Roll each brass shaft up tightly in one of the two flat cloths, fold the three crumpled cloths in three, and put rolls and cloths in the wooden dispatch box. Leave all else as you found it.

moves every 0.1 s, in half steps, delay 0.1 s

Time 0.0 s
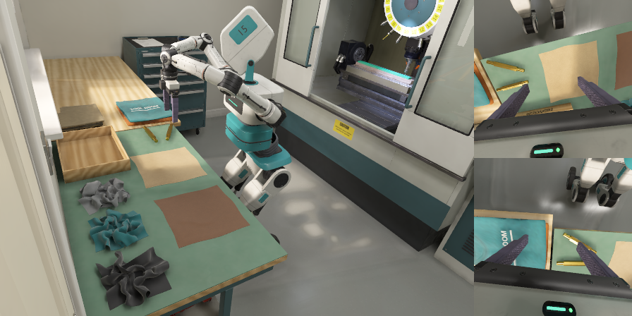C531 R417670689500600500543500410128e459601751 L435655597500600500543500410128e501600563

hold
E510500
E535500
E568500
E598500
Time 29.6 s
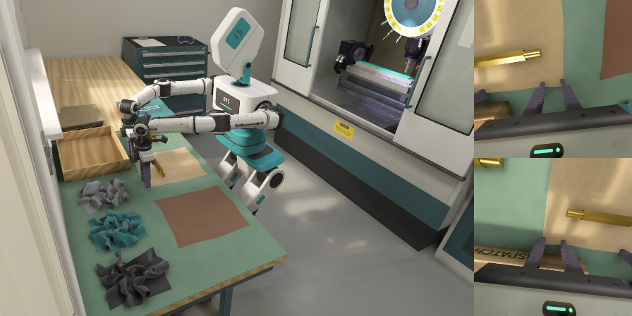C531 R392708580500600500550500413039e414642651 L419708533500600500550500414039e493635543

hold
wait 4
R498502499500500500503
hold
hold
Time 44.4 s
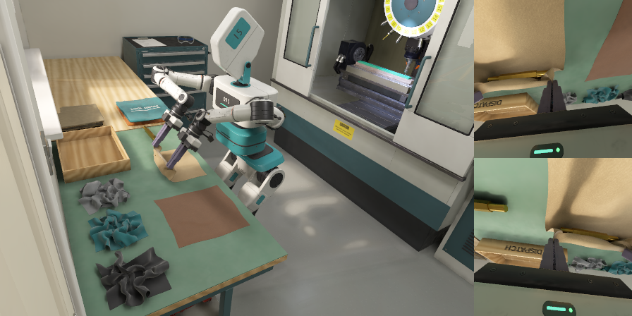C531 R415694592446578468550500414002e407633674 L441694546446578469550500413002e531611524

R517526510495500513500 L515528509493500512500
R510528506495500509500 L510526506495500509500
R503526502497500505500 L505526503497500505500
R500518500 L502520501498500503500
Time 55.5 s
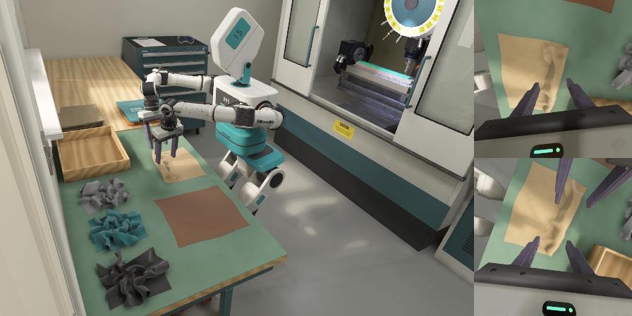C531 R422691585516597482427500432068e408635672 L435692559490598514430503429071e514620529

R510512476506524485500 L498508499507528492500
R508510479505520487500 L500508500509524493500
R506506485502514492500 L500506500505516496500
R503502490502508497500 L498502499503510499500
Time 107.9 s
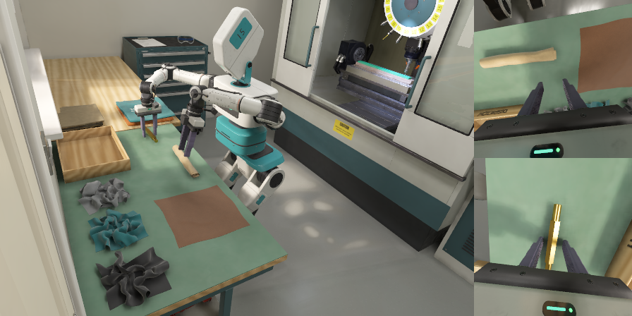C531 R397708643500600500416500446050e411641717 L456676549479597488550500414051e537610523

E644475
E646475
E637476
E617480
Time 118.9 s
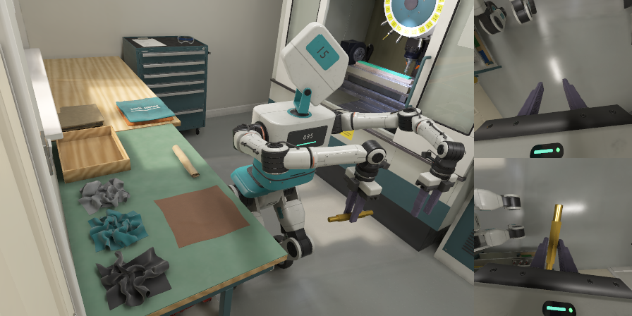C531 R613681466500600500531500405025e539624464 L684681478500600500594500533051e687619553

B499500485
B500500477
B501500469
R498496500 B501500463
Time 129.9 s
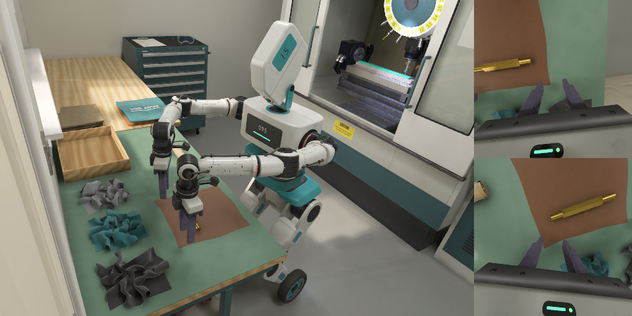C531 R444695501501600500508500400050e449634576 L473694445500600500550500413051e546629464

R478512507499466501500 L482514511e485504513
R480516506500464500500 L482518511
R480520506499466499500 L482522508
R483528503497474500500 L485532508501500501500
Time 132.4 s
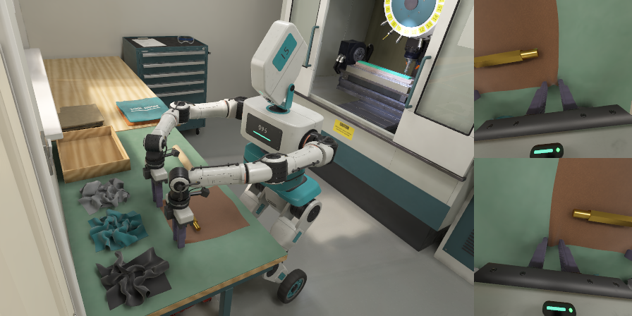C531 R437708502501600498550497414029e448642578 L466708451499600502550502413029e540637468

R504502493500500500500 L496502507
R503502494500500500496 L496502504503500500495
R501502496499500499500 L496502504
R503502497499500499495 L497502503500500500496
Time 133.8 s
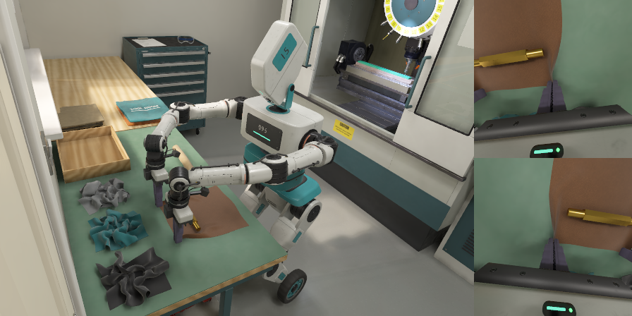C531 R439708499503600495550494414002e448643577 L465708454497600505550506413002e540637468

R503494500 L501496501496500502500
R504486504500502508500 L504486501493500505500e521476484
R506480505498502514500 L507478501490498507500e532464478
R509474505498500517500 L513474504488498510500
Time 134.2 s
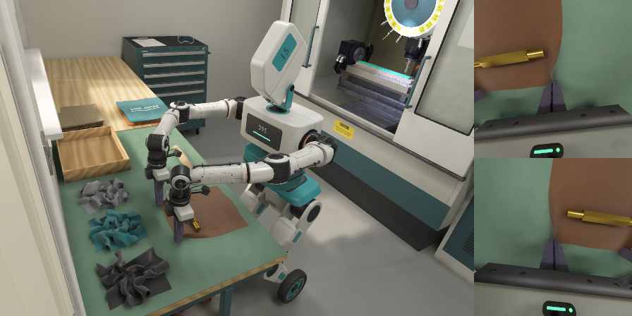C531 R440707499499600495550496413002e447641578 L465707454495600502549504413002e542635466

R513474507496500519500 L514474505485500513500
R516474509494500519500 L516474506488500516500
R517476511491500519500 L517476511489500517500
R519478509491500519500 L519478512489500517500
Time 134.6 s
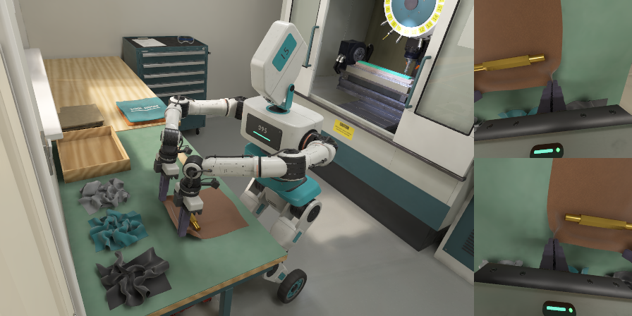C531 R442701501485598491550500413002e446637582 L468701455485598491550500413002e553627459

R520482511491500516500 L520480511489500517500
R520484513489500517500e495478523 L522484512491500519500
R523486513489500520500 L520488513491500519500
R523490513489500520500 L523490513489500517500
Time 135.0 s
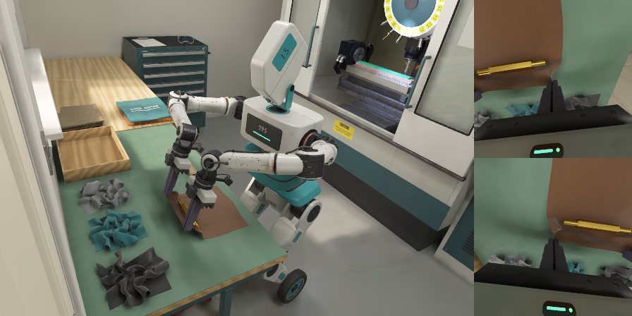C531 R447697504471594483550500413002e445632587 L472697458471594483550500414002e565621454

R523494513491500519500 L525492512489500517500
R523494513488500519500 L523494513489500520500
R523494513488500519500 L525498515489500520500e541492491
R522500515489500520500 L525500515489500520500
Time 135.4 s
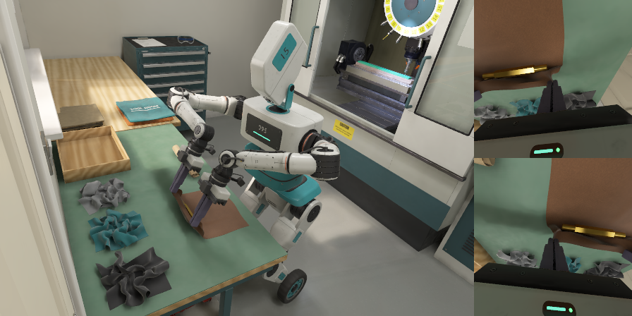C531 R452695506457586474550499413002e444630589 L478695461457587475550500414002e575619451

R523504513489500520500 L523504513488500519500
R523508513489500520500 L522508512488500519500
R522512512489500520500 L522512512488500519500
R517514511492502517500 L519514509489500517500
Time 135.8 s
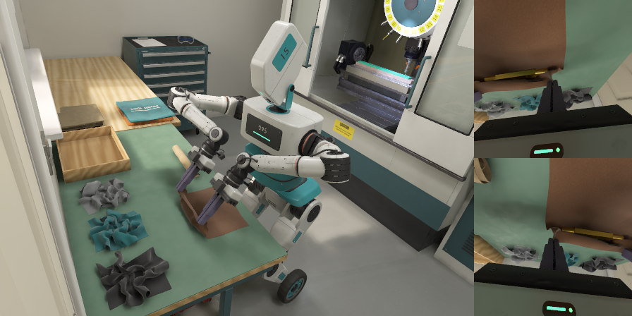C531 R457695510444576467550500414002e445630586 L483695464444576467550500414002e582620449

R514514508493502513500 L514512508492500514500
R510512507495500509500 L510510507
R504508504 L504506504499500504500
L501504501
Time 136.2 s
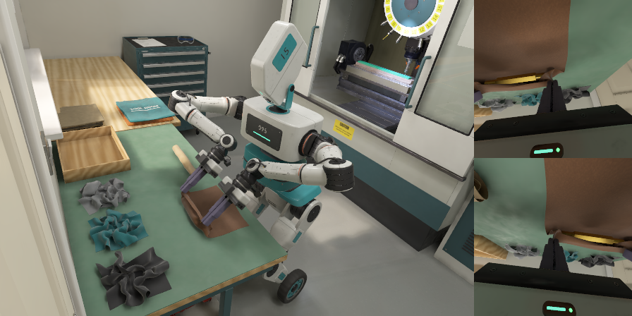C531 R460698511436567463550500413002e447632581 L486698466437568463550500414002e584625447

L500502500499500501500
R501500501
L500500500
hold
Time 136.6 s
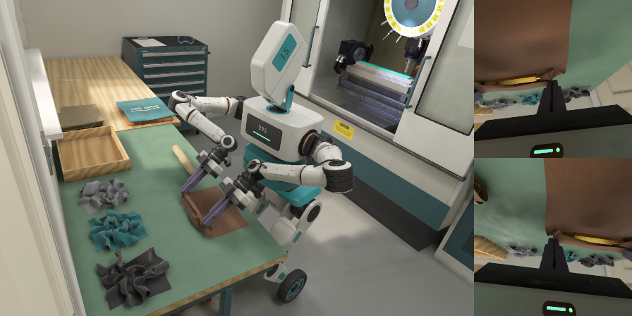C531 R461699512436567463550500413002e447632581 L486698466436567463550500413002e584626447

hold
R500502500500500503500 L500502500
R503504500 L503504500
R507508504 L506508503499500501500
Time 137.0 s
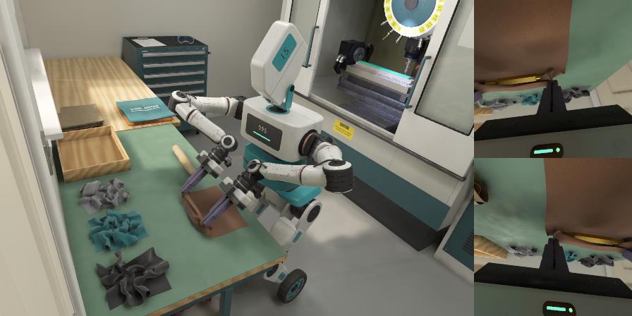C531 R461699512435567463550500413002e447632581 L486699466436567463550500413002e584626447

R509510505499500501510 L509510505499500501510e503500497
R507510507499500501504 L512510505499500501504
R507508507500500500508 L510508504499500501507
R505506507 L507506498
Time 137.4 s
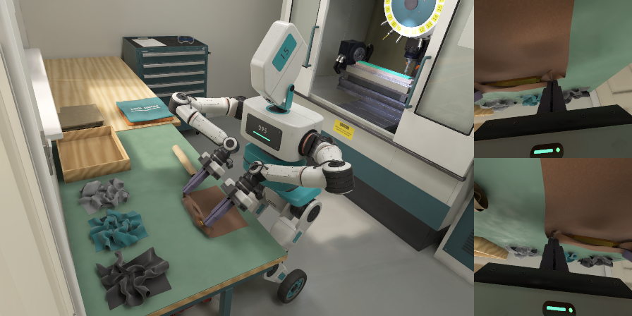C531 R462700513435566462550500413002e448633579 L488700467435566462550500413002e585627447

R500502506500500500504 L504502498501500499504
R497502506 L504502496
R496500507501500499515 L503500494500500500514
R496498507 L504498493500500497500
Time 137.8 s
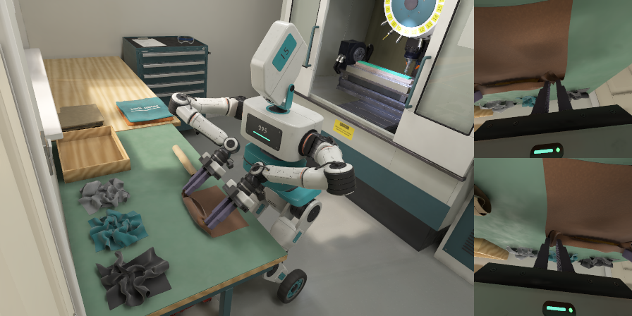C531 R463701514435566462550500413016e448634579 L490701466435566463550500413016e586628446

R496496507501500496500 L507496493501502496500
R496488510501502493500 L507488493501504493500
R497478509500506489500 L505478491500506489500
R497476506499510483500 L504474493499508483500
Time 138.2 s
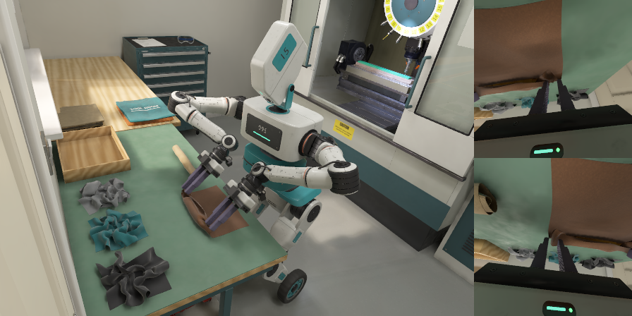C531 R462700516437568463549499413023e446632583 L491700465437569464549499413023e589626446

R497476503498512479503 L503478497498512479503
R499480499495516476500 L499482501496516477500
R503484494493518475500 L496484504496520477500e492462514
R503488491492520473500 L496488504496522477500e489466515
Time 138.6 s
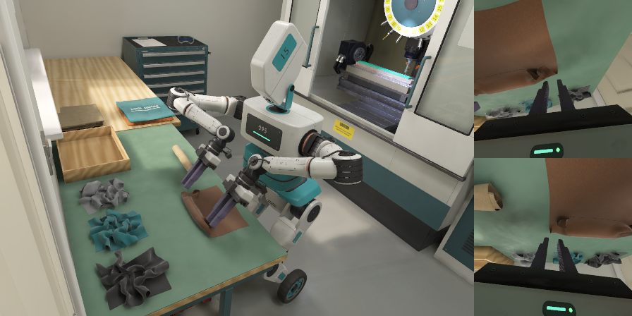C531 R462695517445577467540490409027e444631589 L491695464444577468540491409023e589618449

R503490491491522475497 L495490506495524479500
R502492489489522476500 L495492506496524480500
R504494487489522476496 L495492506498526482497
R504494487491522478500 L495494509497526483500
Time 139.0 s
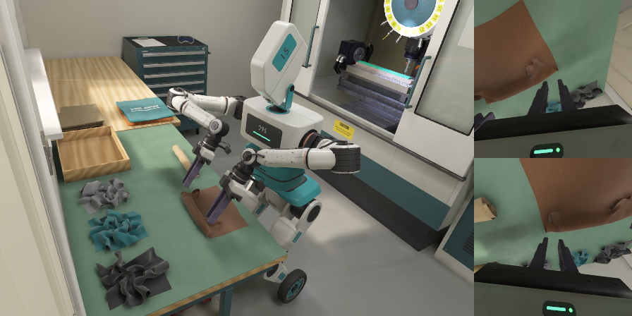C531 R462692514455584470521477405026e443632592 L490692465453584475521483404026e587613451

R504494487491522478500 L495494509497526483500
R504496487492524476500 L493496507497526483500
R505496488493524478500 L493498507498526485500
R505498488493524478500 L493498507499528486500
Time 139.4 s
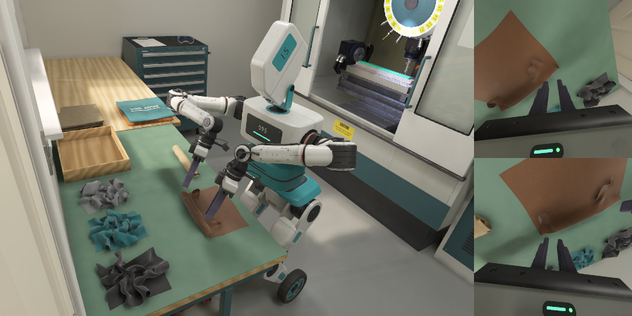C531 R463691512466589471499469405022e443634592 L489691467460590482498480402023e584611452

R504498487493524478497 L493498507498528487496e480496506
R504500487496524477500 L492498509498528487500
R505500486496524477500 L492498509499528486500
R505500486498524479500 L493502510499528486500
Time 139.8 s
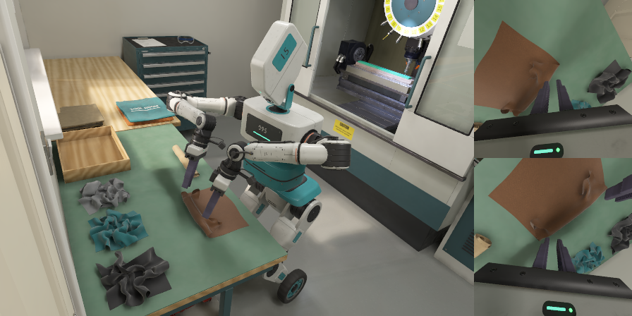C531 R464691509477593473475467409019e443636592 L487691469467594489475480405019e579611453

R505500486498526479500 L493504510501528487500
R507502487498526479500 L490502510502528489500
R508504486499526480496 L490502510502528489497
R506504484499526480500 L491502513501530490500
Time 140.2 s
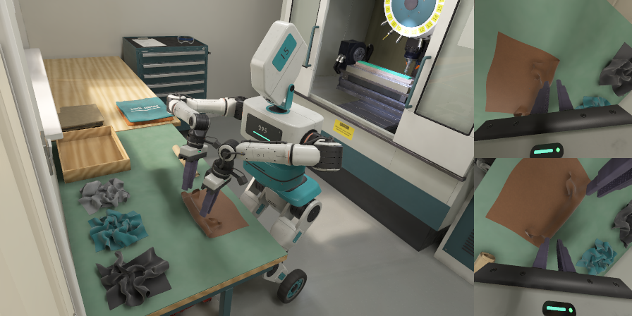C531 R466691506488596475453472416019e443638590 L486691471475597497453485413019e574614454

R506504484502526480495 L491504513501530490496
R506504484502526480500 L489506515503528491500
R508506483502526480500 L489506515504528490500e469508510
R508506483502528480500 L491506513505530491500e469508510
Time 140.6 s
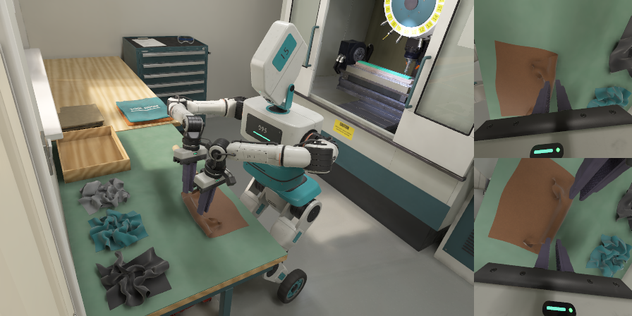C531 R467692502498597478433482428014e444640587 L483692474483598503433491426015e567617455

R506506481504528481500 L489508515504530493500
R508508483504524484500 L489508512504528496500
R507508487504520487497 L490508510504522496497
R505506491501514490500 L493504510503516497500
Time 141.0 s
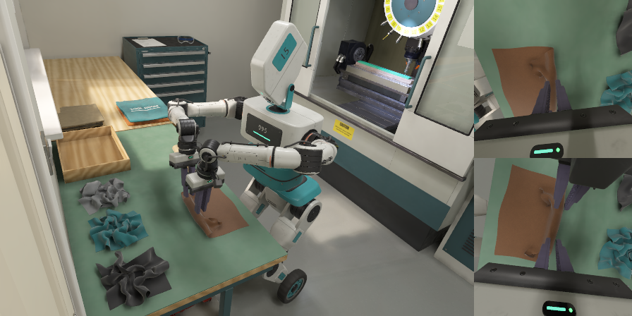C531 R469693498507598480418495443014e445642583 L481694477490599510418498443015e561619457

R503502494500508494500 L496502504501510499500
R500500497500504497500 L499502501
hold
hold
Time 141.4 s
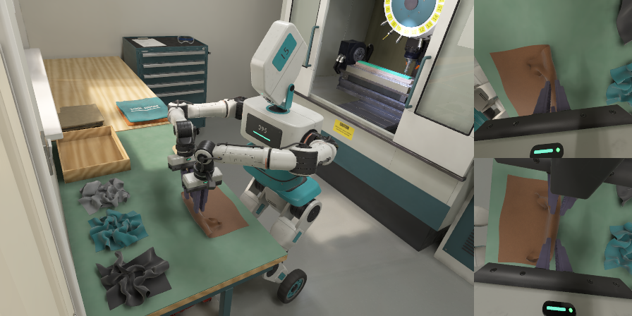C531 R469694497511597480413500450011e445643582 L480694479493599512413500450012e558621457

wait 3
R501502501 L501502501
R504506504501500501503 L504506501500500500497
R509514505 L509514503
R512520508500500500497 L512520505
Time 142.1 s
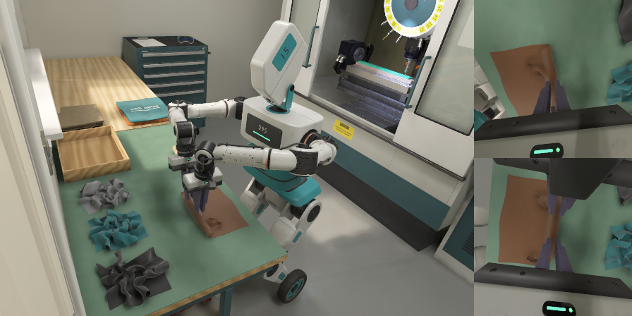C531 R470695497511597480413500450011e445643582 L480695479493599512413500450012e559621457

R512522508 L510522507
R509522505 L507522504
R503518503 L504518501
R500514500 L500514500
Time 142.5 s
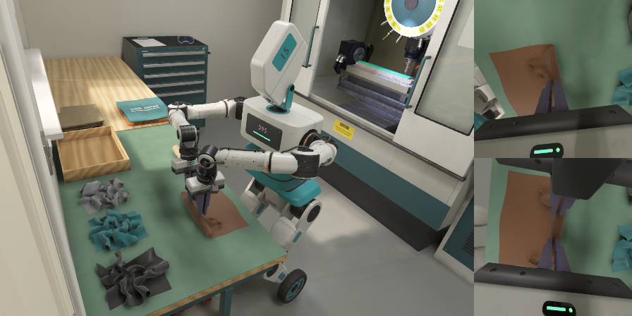C531 R472699499511597480413500450007e445646583 L483700480493599512413500450007e560623456

R494508497 L494508497
R487502493 L487502493
R484502491 L486502492
R484502491 L486502492e488498508
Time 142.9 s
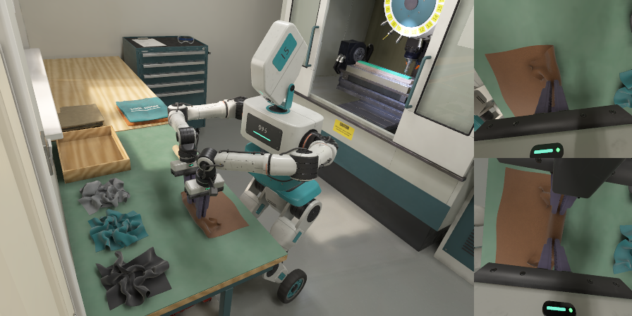C531 R471701498511597480413500450007e445647583 L481701479493599512413500450007e559624456

R486500492500500500497 L486502492500500500497
R486500492 L484502491
R485500489 L484502491
R485500489 L486502492
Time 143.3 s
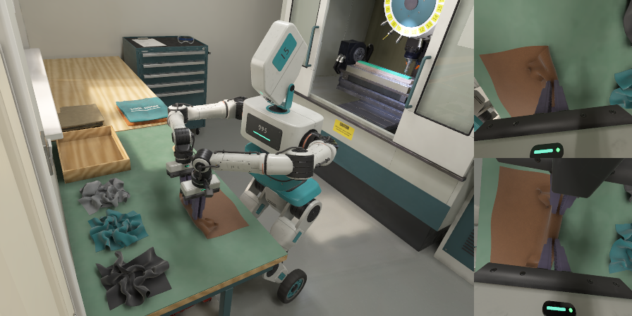C531 R468701496511597481413500450007e445647582 L478701477493599512413500450007e556625458

R487500493500500500508 L487502493500500500504
R488500495 L488500495500500500508
R491500495 L491500495
R496500496 L496500496
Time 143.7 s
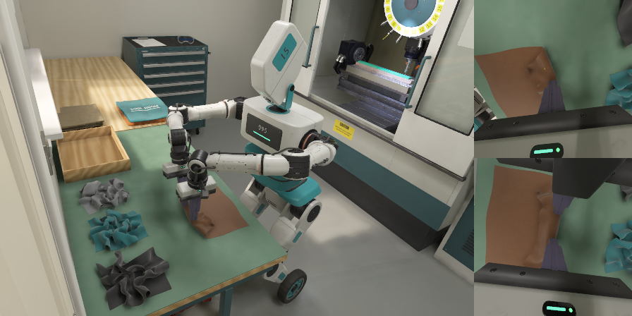C531 R465701495511597481413500450000e446647581 L475702476494599512413501450000e554626459

hold
hold
hold
hold
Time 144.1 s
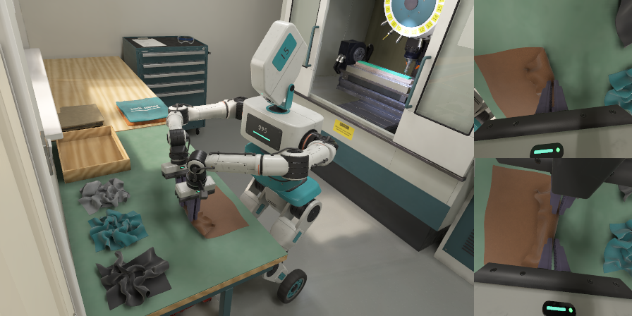C531 R464701494511597481413500450006e446647581 L475702475493599512413500450006e553626459

R500498500500500500503 L500498500500500500503
R501496501500500500509 L501496501500500500509
R504494501501498499500 L503494503501498499500
R506494503503498494519 L504492504501498496511
R506496503504498493500 L504494504504498493500
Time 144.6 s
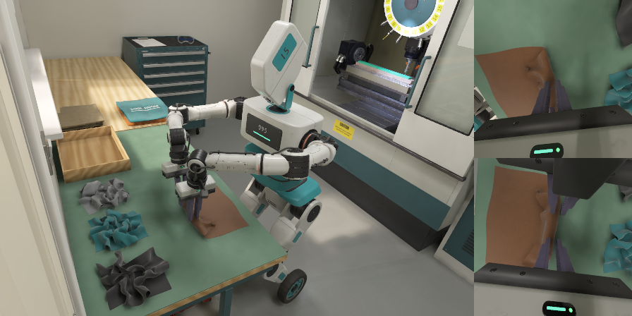C531 R465700494512597481414501449024e446646581 L475701476494599513414501449024e553626459

R506498503504498493509 L504498504505498491509
R506500503505500491500 L504500501505500491500
R504502501507500490505 L504502501507500490506
R501506501507500487500 L503506503507500487500
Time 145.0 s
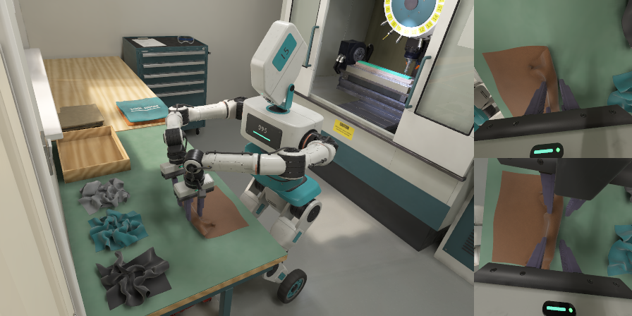C531 R466700495519597485415509449039e447646579 L476700476500599517415509449039e551627460

R501510501508500486500 L503510503508500486500
R501514501508500486500 L501514501508500486500
R500518500508500488500 L500518500507500490500
R500520500505500491500 L500520500505500491500
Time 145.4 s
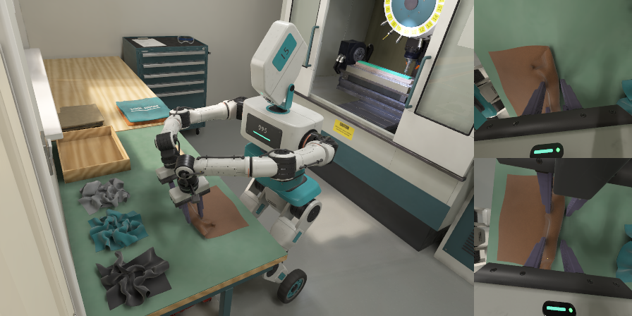C531 R466702495529595491416521450039e448648576 L477703477511597523416521450039e545631464

R503518500503500494492 L501518501504500493492
R501512501503500497500 L501512501
R501506501 L503506500
hold
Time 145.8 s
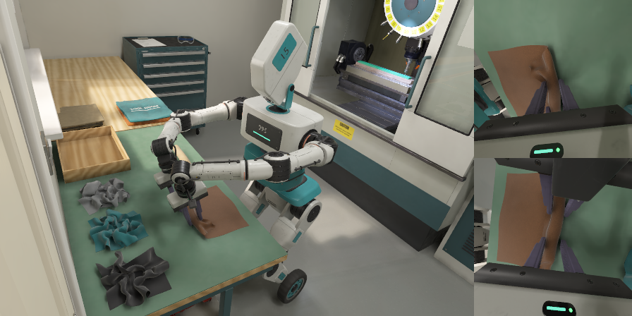C531 R467706495533594494417526450038e450651574 L477706477515596525417526451032e541634466

hold
hold
R499500499500500500497 L499500499500500500497
R500500500
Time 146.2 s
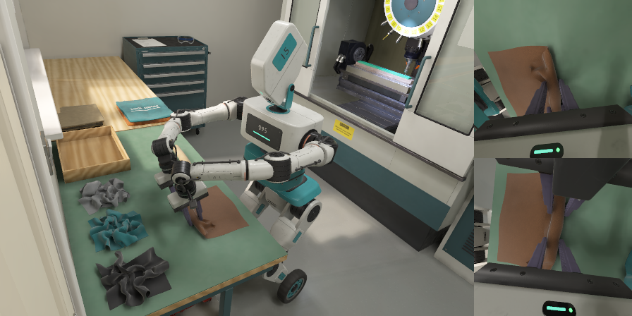C531 R467706496533594494417526450030e450651574 L477706477515596525417526450030e542634466

hold
L499500499
R499500499500500500490 L499500499500500500490
R499500499500500500490 L499500499500500500490
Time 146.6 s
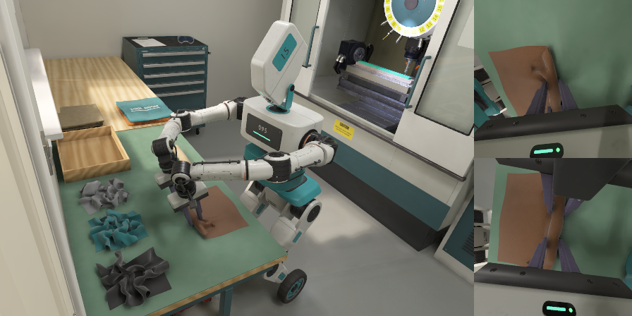C531 R467706496533594494417526450027e450651574 L478706477515595526417526451027e542635466

R500502500500500500490 L497502497499500501490
hold
hold
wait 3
R500500500497500503500 L499500499497500503500
